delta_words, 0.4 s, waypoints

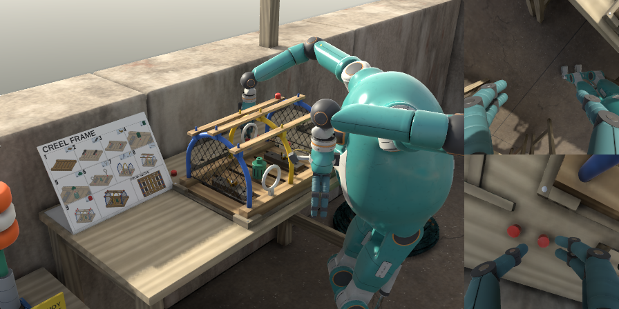R 69 910 2068, 0 100 -1, -31 -1 -95, 42, tips 0 -30 145, 12 29 146, -12 29 147. L 220 689 1138, 0 100 -1, 16 1 99, 110, tips 0 65 145, 12 -63 146, -12 -63 147. Base. Camera 955, 0 44 90, 100 0 0

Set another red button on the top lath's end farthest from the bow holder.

R left 1 down 6 near 1 tipaway 0 close 2t500502500i500498500m500498500 L right 0 close 1t500500500i500499500m500500500
